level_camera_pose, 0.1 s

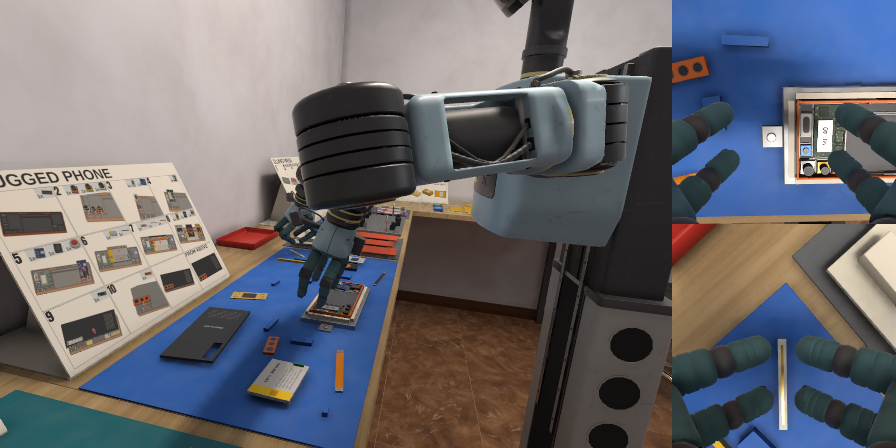R -112 294 1084, -22 93 30, 81 0 59, 13, tips 19 -15 109, 19 14 109, -19 14 109, -19 -14 109. L -17 258 629, -26 96 8, 25 -1 97, 62, tips 19 39 123, 19 -39 122, -19 -39 123, -19 39 123. Base. Camera 326, 1 21 98, 100 -6 0
R472574521478593530581500559013t500500500i500500500m500500500r500500500 L496565407474596508525499597062t500500500i500500500m500500500r500500500 B500500500

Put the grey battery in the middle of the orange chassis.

Ri500499500r500501500 L488564387474596507526500597064i500499502m500499501r500501501
